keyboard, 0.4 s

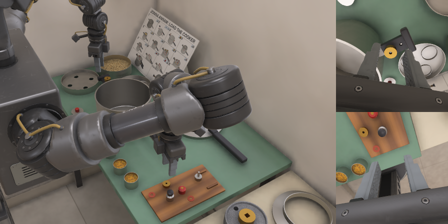R 30 788 733, 0 100 0, 39 0 -92, 38. L -259 793 1293, 0 100 0, 14 0 99, 36. Base. Camera 988, 2 62 78, 100 -3 0

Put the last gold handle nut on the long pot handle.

R> a1 f38 w26 q38 L> d20 f13 q27
